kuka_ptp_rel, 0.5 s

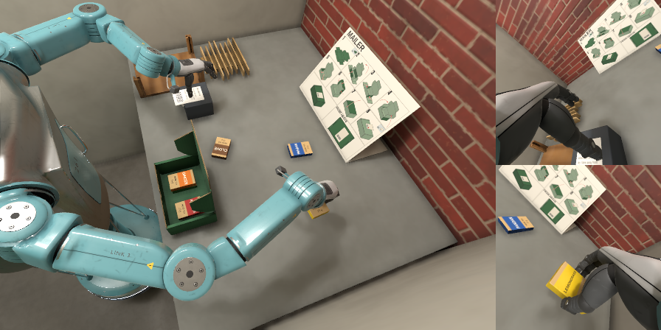R joints 82 45 -61 60 59 -61 19, 692 -414 906, 0 0 -100, 99 -12 0, 51, tips 15 11 124, 22 77 125, 4 78 125. L joints 92 33 -86 111 32 -91 88, 590 135 950, 25 6 -97, -95 -21 -25, 96, tips 15 8 124, 21 -103 125, 4 -102 125. Torso joints 244. Base. Camera 343 -545 1617, 29 41 -87, 86 -51 5

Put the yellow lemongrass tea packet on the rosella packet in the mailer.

R: PTP_REL {A1 0.11, A2 -0.51, A3 -0.03, A4 -1.04, A5 0.12, A6 0.21, A7 -0.54}
R: GRIP(36.2)
L: PTP_REL {A1 -0.06, A2 -0.20, A3 -0.05, A4 -0.56, A5 0.02, A6 0.30, A7 -0.19}
L: GRIP(96.0)
SET_base({forward -125.6, left 42.3, turn_left -8.49})
